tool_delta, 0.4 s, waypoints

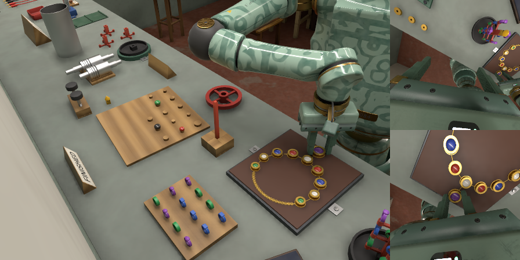R 246 557 537, 0 100 -1, -100 0 7, 30. L 437 363 289, 0 100 0, -82 0 57, 110. Base. Camera 1450, -6 66 75, 100 8 0

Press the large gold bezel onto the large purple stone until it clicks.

R499500512500499500471 L501500500 B500500500
